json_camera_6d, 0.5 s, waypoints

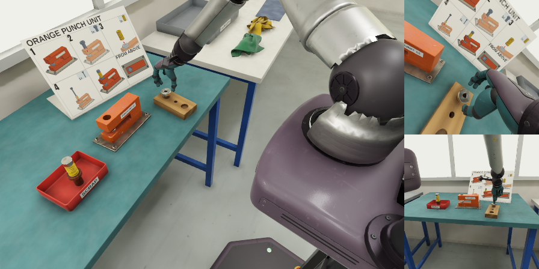R -140 -190 1010, -2 69 73, -83 -42 37, 51, tips 15 14 124, 24 79 126, 6 79 125, -10 40 66, -22 39 60. Camera 683, 2 -69 -72
{"arm": {"position": [-0.140, -0.190, 1.010], "rotation": [-0.558, 0.595, -0.579, -0.830, -0.415, 0.373], "gripper": 0.051, "thumb": [0.015, 0.014, 0.124], "index": [0.024, 0.079, 0.126], "middle": [0.006, 0.079, 0.125], "ring": [-0.010, 0.040, 0.066], "little": [-0.022, 0.039, 0.060]}}

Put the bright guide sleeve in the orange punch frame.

{"arm": {"position": [-0.141, -0.188, 1.009], "rotation": [-0.558, 0.595, -0.579, -0.830, -0.415, 0.373], "gripper": 0.051, "thumb": [0.015, 0.013, 0.124], "index": [0.024, 0.079, 0.126], "middle": [0.006, 0.080, 0.125], "ring": [-0.010, 0.040, 0.066], "little": [-0.021, 0.039, 0.059]}}
